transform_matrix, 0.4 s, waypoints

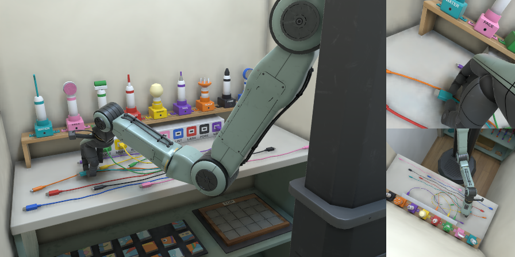R 595 398 11, -1 19 -98, 100 8 0, 3, tips 21 38 129, 24 68 132, 8 53 81, -13 49 72. Base. Camera -456 454 533, 87 -36 -35, -39 -92 -2
matrix: -0.081 0.997 -0.014 0.595 0.979 0.082 0.187 0.398 0.187 0.001 -0.982 0.011; gripper: 0.003; thumb: 0.021 0.038 0.129; index: 0.024 0.068 0.132; middle: 0.008 0.053 0.081; ring: -0.013 0.049 0.072
base: 0.000 0.000 0.000

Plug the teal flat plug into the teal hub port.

matrix: -0.084 0.996 -0.015 0.591 0.979 0.085 0.186 0.398 0.187 0.001 -0.982 0.053; gripper: 0.000; thumb: 0.024 0.052 0.123; index: 0.027 0.053 0.124; middle: 0.008 0.054 0.076; ring: -0.013 0.050 0.068
